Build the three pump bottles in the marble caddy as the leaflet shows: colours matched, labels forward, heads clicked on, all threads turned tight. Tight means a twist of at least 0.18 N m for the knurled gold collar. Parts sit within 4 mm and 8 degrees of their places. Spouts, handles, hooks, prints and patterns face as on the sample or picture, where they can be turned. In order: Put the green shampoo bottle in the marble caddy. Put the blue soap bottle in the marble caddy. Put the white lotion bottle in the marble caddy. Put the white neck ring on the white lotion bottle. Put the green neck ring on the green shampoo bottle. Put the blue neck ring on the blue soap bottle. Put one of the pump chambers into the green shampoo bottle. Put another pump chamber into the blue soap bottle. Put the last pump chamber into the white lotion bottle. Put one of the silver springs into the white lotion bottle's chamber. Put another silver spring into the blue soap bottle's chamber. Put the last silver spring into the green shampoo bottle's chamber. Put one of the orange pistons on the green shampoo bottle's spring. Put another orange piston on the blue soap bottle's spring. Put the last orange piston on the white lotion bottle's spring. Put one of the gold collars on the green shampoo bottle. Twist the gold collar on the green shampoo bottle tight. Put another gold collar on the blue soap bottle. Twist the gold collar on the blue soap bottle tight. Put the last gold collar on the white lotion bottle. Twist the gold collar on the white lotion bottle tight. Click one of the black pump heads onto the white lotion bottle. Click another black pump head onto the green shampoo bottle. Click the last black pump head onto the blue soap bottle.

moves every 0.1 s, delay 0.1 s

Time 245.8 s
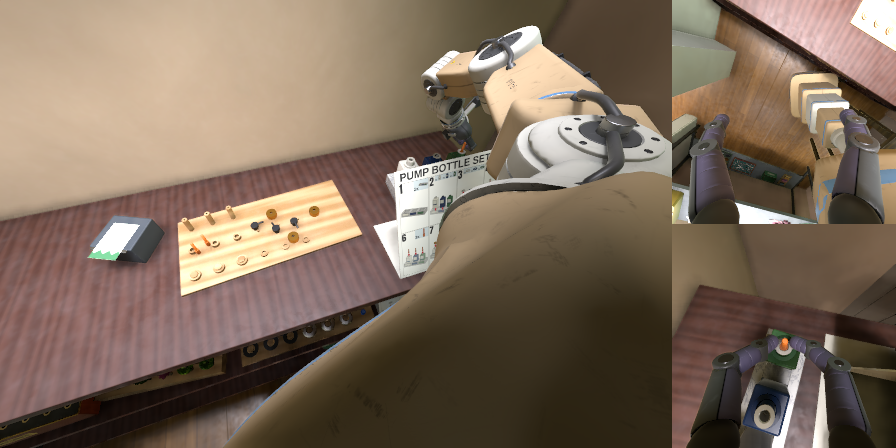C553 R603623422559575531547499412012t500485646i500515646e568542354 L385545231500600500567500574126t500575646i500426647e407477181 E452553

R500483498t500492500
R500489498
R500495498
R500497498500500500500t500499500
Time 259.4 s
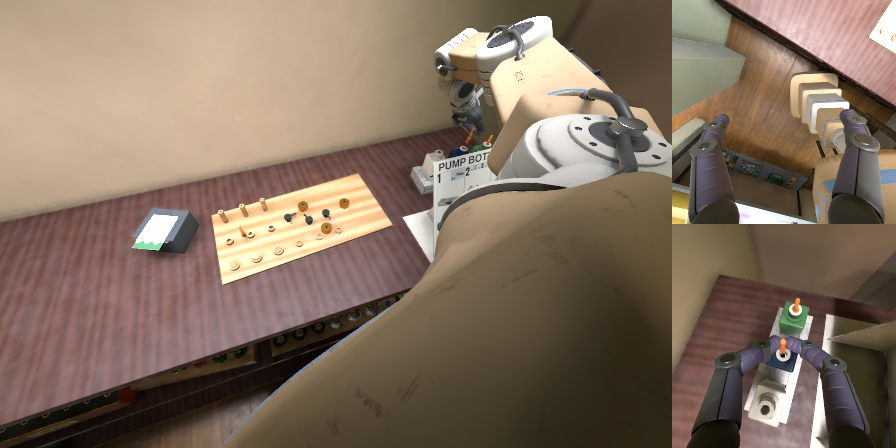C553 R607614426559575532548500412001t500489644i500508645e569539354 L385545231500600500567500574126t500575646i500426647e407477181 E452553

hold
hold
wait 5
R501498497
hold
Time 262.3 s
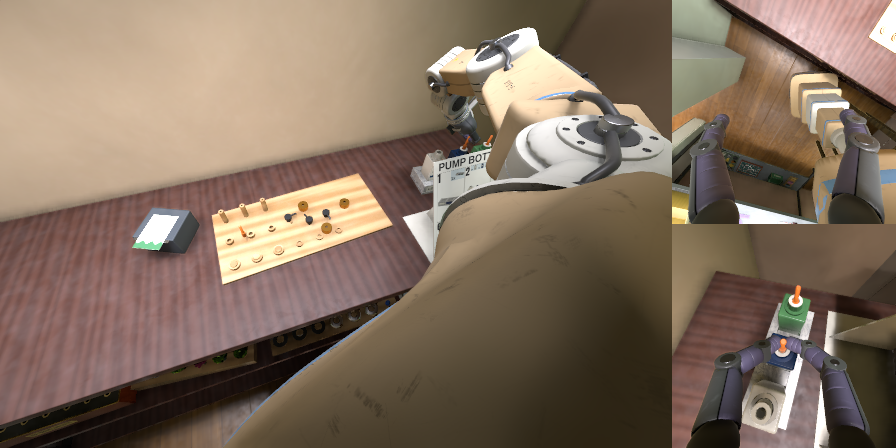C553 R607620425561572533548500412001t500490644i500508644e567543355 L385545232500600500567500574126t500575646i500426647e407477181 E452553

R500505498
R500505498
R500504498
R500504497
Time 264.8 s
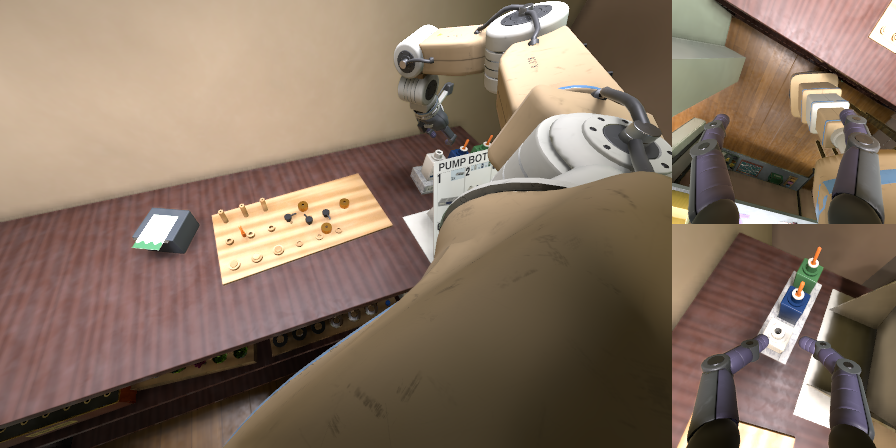C553 R576613414553578532563489423034t500474646i500525647e568535355 L385545231500600500567500574126t500575646i500426647e407477181 E452553

R437502474486480503500e475489505
R438502474486480503500e472489505
R437502474486479504500e470488504
R437502474488479504500e469489503
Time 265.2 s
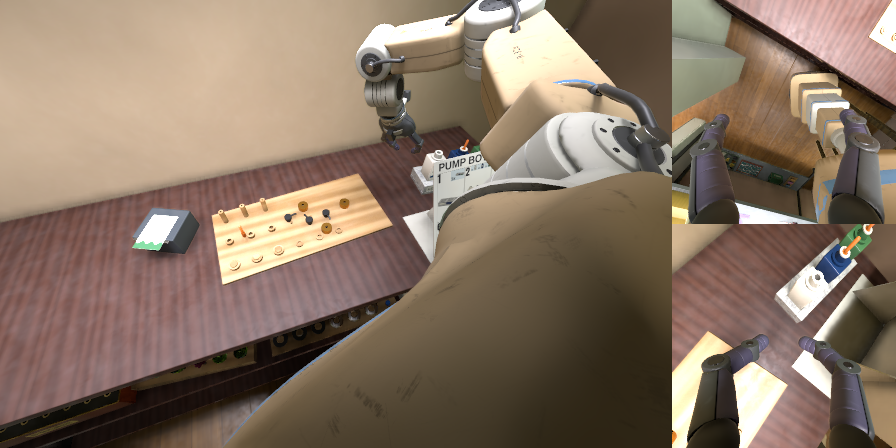C553 R548615404540587530584479449034t500474646i500525647e560531357 L385545231500600500567500574126t500575646i500426647e407477181 E452553

R438502474489479504500
R437503474489478504500
R438503474490477504500
R437502474492477505500
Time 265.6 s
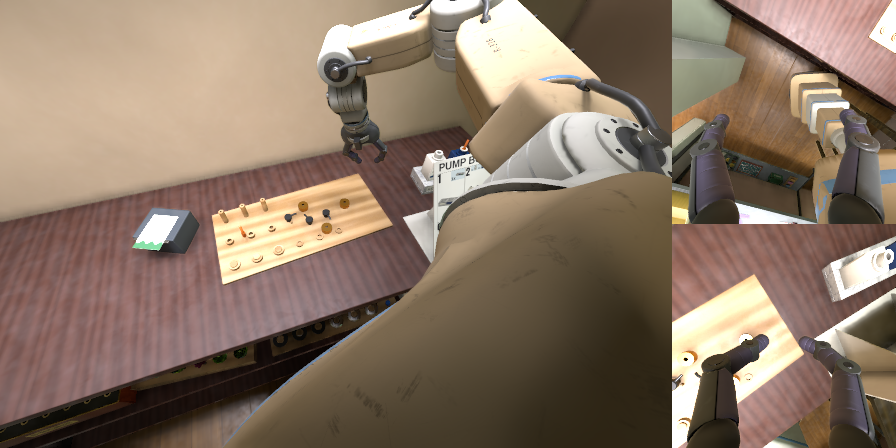C553 R521616394526593527596478482034t500474646i500525647e547527358 L386545232500600500567500574126t500575646i500426647e407477181 E452553

R438502475493477505500
R439502476494477505500
R439502475494477505500
R439502475495477506500
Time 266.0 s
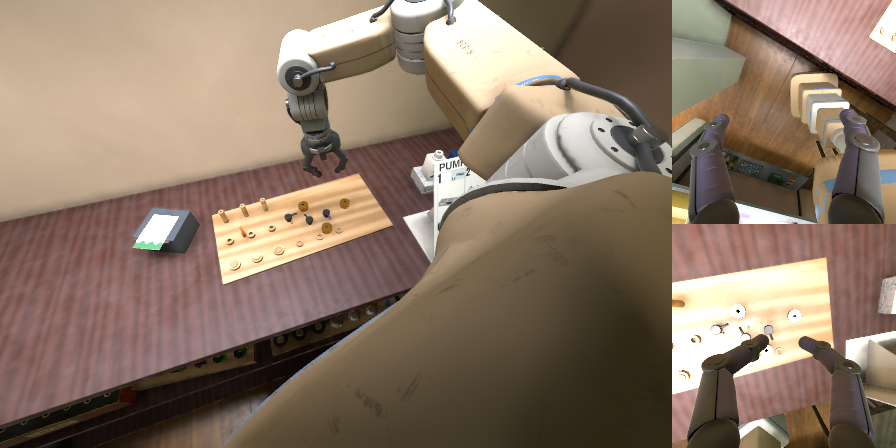C553 R493618383511597524597484519034t500474646i500525647e534527356 L386545231500600500567500574126t500575646i500426647e408477181 E452553

R439503476497476506500e465501489
R439504476498476506500
R440506476498477506500
R439510476499477507500
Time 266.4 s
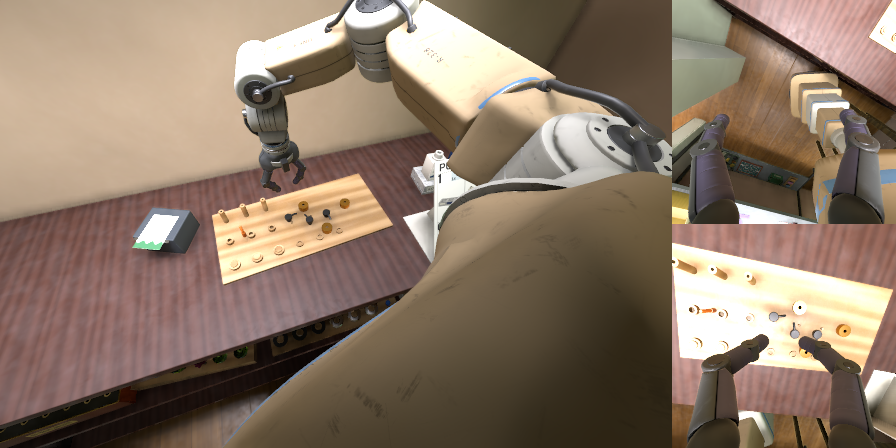C553 R466620373496598520585493552034t500474646i500525647e519528352 L386545231500600500567500574126t500575646i500426647e408477181 E452553

R441515477500478507500
R447522479501482506500
R453528481501486504500
R467531487501492503500
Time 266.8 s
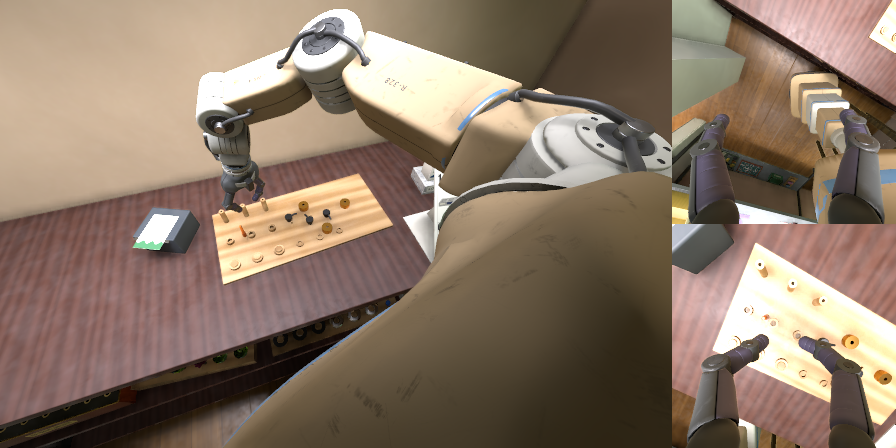C553 R440629363483597516566500575034t500474646i500525647e503535343 L386545231500600500567500574126t500575646i500426647e408477181 E452553

R482530493501497503500
R494524497501499502500
R501514500
R503507500
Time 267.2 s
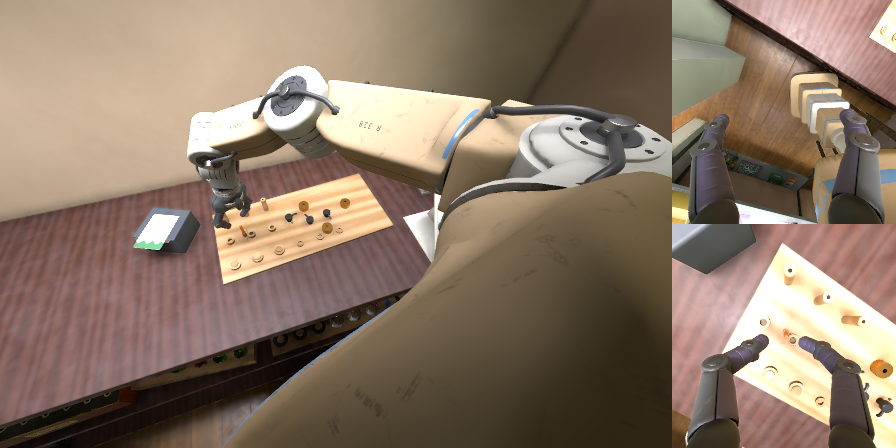C553 R432641361480597515562500579034t500474646i500525647e493546332 L386545231500600500567500574126t500575646i500426647e408477181 E452553

hold
hold
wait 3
R503499500
R504499501
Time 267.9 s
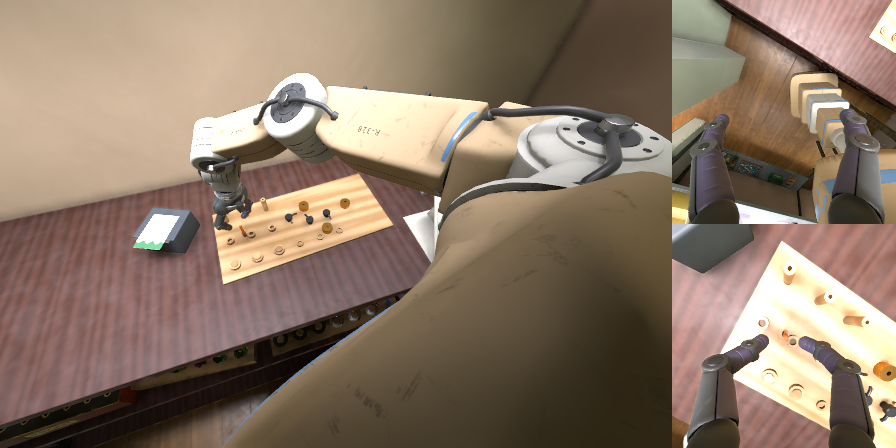C553 R432642361479597516562500579034t500474646i500525647e493548332 L386545231500600500567500574126t500575646i500426647e408477181 E452553

hold
R504498500
hold
hold
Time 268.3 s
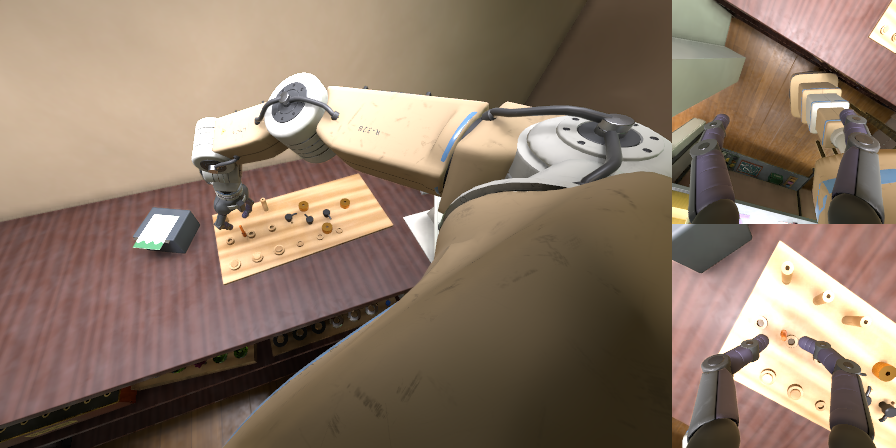C553 R433642361479597516562500579034t500474646i500525647e493548332 L386545231500600500567500574126t500575646i500426647e408477181 E452553

hold
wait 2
R502503498t500506500i500495500
R502508497
R502512498t500506500i500495500
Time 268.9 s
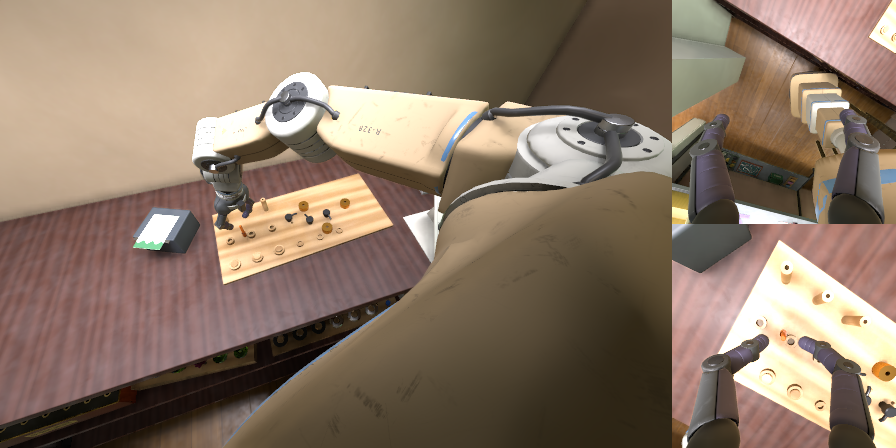C553 R433643361479597516562500579033t500475646i500525647e493549332 L386545231500600500567500574126t500575646i500426647e408477181 E452553

R502513499t500505500i500495500
R502510498i500495500
R503506499t500505498i500493498
R503502499t500501500i500498500
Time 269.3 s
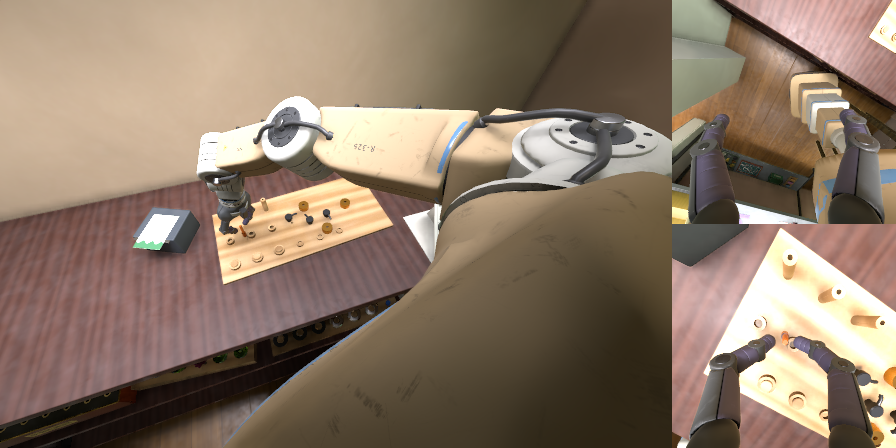C553 R432649361480597516562500579019t500482646i500518647e491554328 L386545231500600500567500574126t500575646i500426647e408477181 E452553

hold
hold
hold
Rt500505500i500495500
hold
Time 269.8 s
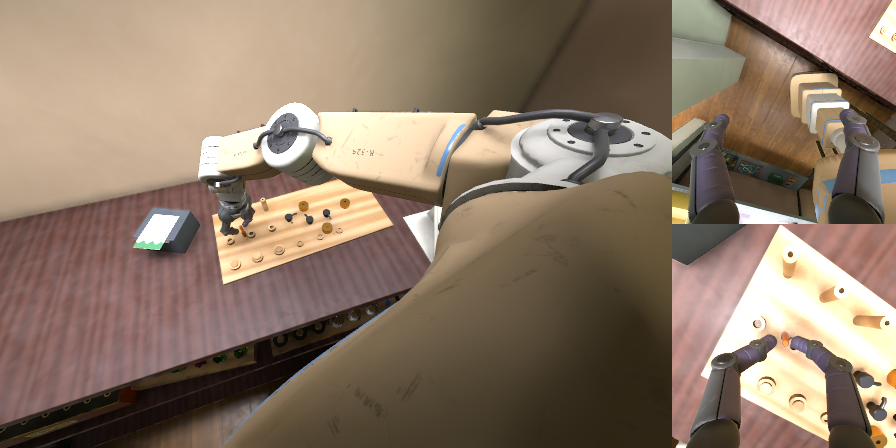C553 R432650361479597516562500579016t500484646i500516647e491555327 L386545231500600500567500574126t500575646i500426647e408477181 E452553

Rt500506500i500495500
Rt500505500i500495500
Rt500505500i500495500
Rt500503498i500495498
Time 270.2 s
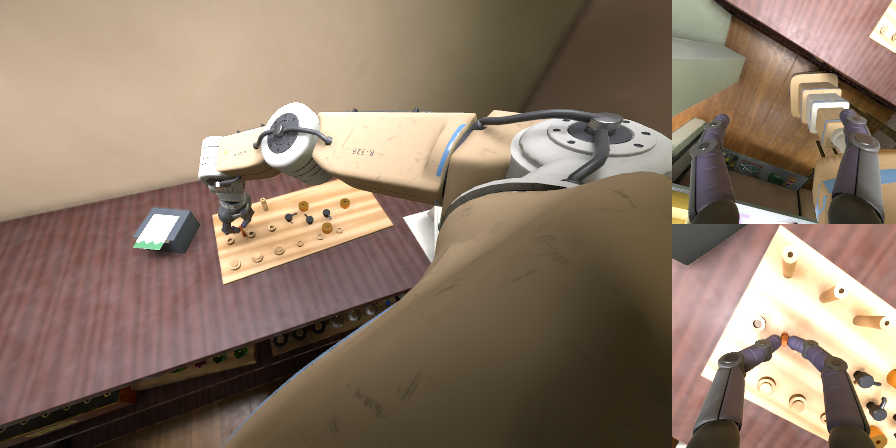C553 R432650361479597516562500579005t500490647i500511647e491555327 L386545231500600500567500574126t500575646i500426647e408477181 E452553

Rt500509495i500486493
Rt500515492i500477488
Rt500517491i500476486
Ri500476487
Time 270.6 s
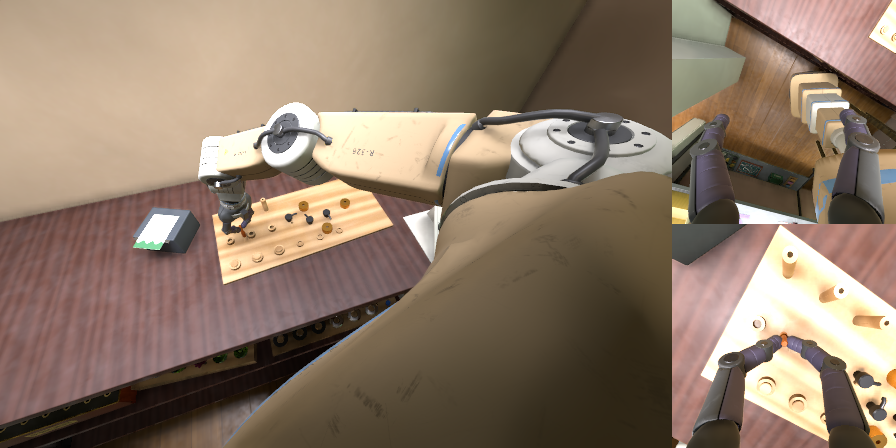C553 R432650361479597516562500579002t500491646i500510646e491555327 L386545231500600500567500574126t500575646i500426647e408477181 E452553

Rt500516492
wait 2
R503489499
R504478500
R508465504
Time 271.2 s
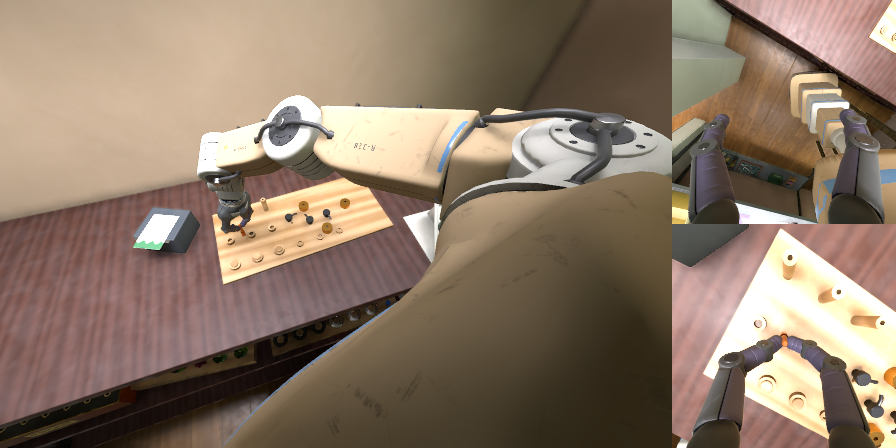C553 R432647361479597516562500579001t500491645i500509646e492554328 L386545231500600500567500574126t500575646i500426647e408477181 E452553

R513455510500502500500
R525454522500505500500
R536456533500509500500
R544465538499514499500
